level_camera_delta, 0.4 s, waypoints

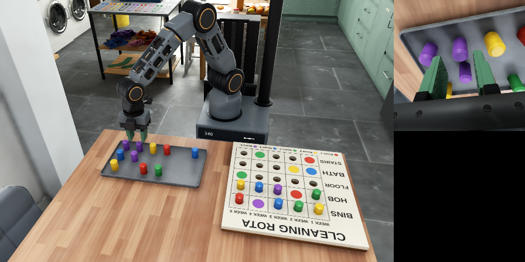R -221 663 880, 0 100 0, 98 0 -18, 38. Base. Camera 1665, -1 59 81, 100 1 0

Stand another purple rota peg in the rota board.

R502534500 B500500500
